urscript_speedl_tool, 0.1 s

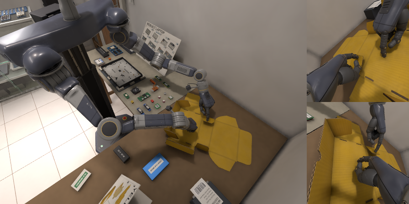R 175 789 414, -7 100 -4, 84 9 54, 0, tips 33 78 94, 29 110 121, 5 40 64, -10 37 59, -22 37 55. L 301 772 536, -3 100 -8, -47 6 88, 0, tips 33 -78 94, 34 -116 119, 5 -41 64, -10 -37 59, -22 -38 54. Base. Camera 805, -1 78 62, 100 2 0

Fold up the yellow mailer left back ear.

speedl(in_tool([0.000, 0.000, 0.000, 0.00, 0.00, 0.00]), a=5) # right
rq_move(255) # right
set_thumb([0.000, 0.000, 0.000]) # right
set_index([0.000, 0.000, 0.000]) # right
set_middle([0.000, 0.000, 0.000]) # right
set_ring([0.000, 0.000, 0.000]) # right
set_little([0.000, 0.000, 0.000]) # right
speedl(in_tool([0.004, -0.003, 0.065, 0.00, 0.00, 0.00]), a=5) # left
rq_move(255) # left
set_thumb([0.000, 0.000, 0.000]) # left
set_index([-0.008, 0.010, 0.006]) # left
set_middle([0.000, 0.000, 0.000]) # left
set_ring([0.000, 0.000, 0.000]) # left
set_little([0.000, 0.000, 0.000]) # left
set_base([0.000, 0.000, 0.00])
